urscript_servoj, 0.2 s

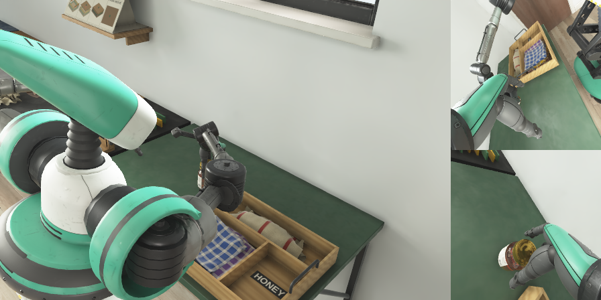R joints 88 -15 -94 44 64 -50 35, 590 217 89, 0 0 -100, 84 55 0, 96, tips 15 -12 123, 24 101 126, 6 106 125, -10 40 66, -21 39 59. L joints 68 113 -58 130 131 -61 -66, 332 318 223, 13 4 -99, -26 96 0, 71, tips 15 12 123, 15 -104 124, 6 -44 74, -10 -40 66, -21 -39 60. Torso joints 238. Base. Camera -246 -644 888, 62 58 -52, 70 -71 5
servoj([1.5382, -0.2578, -1.6354, 0.7685, 1.1156, -0.8761, 0.6107]) # right
rq_move(0) # right
set_thumb([0.015, -0.012, 0.123]) # right
set_index([0.024, 0.101, 0.126]) # right
set_middle([0.006, 0.106, 0.125]) # right
set_ring([-0.010, 0.040, 0.066]) # right
set_little([-0.021, 0.039, 0.059]) # right
servoj([1.1809, 1.9801, -1.0084, 2.2749, 2.2872, -1.0607, -1.1590]) # left
rq_move(67) # left
set_thumb([0.015, 0.012, 0.123]) # left
set_index([0.015, -0.104, 0.124]) # left
set_middle([0.006, -0.044, 0.074]) # left
set_ring([-0.010, -0.040, 0.066]) # left
set_little([-0.021, -0.039, 0.060]) # left
set_torso([0.238])
set_base([0.000, 0.000, 0.0000])

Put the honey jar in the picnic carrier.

servoj([1.5280, -0.2634, -1.6384, 0.7564, 1.1101, -0.8673, 0.6083]) # right
set_thumb([0.015, -0.013, 0.123]) # right
set_index([0.024, 0.105, 0.124]) # right
rq_move(66) # left
set_index([0.015, -0.105, 0.124]) # left
set_base([0.000, 0.000, -0.0002])
